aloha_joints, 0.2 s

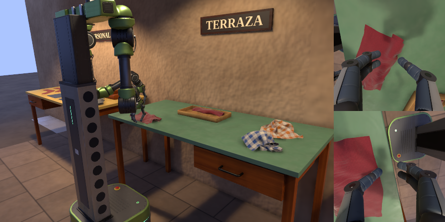R joints -51 -17 117 -29 -80 -123, 299 -14 824, -10 1 -100, -99 10 10, 33, tips 0 -24 146, 12 25 146, -12 25 146. L joints -16 -8 121 -15 -76 -159, 457 142 903, 0 1 -100, 99 11 0, 37, tips 0 28 146, 12 -27 147, -12 -26 146. Torso joints 660. Base. Camera -742 -1417 1355, 67 70 -26, 72 -70 -4
[-0.281, -0.131, 2.110, -0.258, -1.324, -2.778, 0.29, 0.000, 0.028, 0.146, 0.012, -0.027, 0.147, -0.012, -0.026, 0.146, -0.893, -0.295, 2.039, -0.498, -1.403, -2.152, 0.26, 0.000, -0.024, 0.146, 0.012, 0.025, 0.146, -0.012, 0.025, 0.146, 0.660, 0.000, 0.000, 0.000]

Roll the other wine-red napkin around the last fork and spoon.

[-0.281, -0.131, 2.110, -0.258, -1.324, -2.778, 0.30, 0.000, 0.028, 0.146, 0.012, -0.027, 0.147, -0.012, -0.027, 0.146, -0.846, -0.304, 2.094, -0.477, -1.425, -2.216, 0.27, 0.000, -0.026, 0.146, 0.012, 0.025, 0.146, -0.012, 0.025, 0.146, 0.660, 0.000, 0.000, 0.000]
